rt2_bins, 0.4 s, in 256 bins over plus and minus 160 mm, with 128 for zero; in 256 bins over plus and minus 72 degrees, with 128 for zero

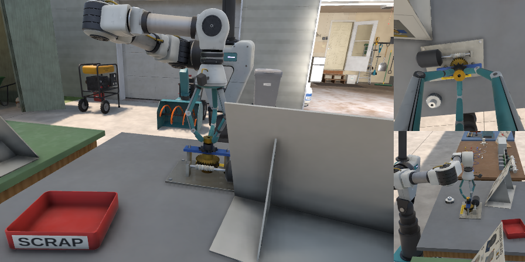R 450 72 110, 0 0 -100, -47 -88 0, 28, tips 0 -21 199, 19 9 199, -16 10 198. Base. Camera 1068 274 340, -89 -34 -31, -37 93 3

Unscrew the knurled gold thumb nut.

0 128 128 128 128 128 49 207 128 124 129 133 132 129 122 130 129 128 128 128
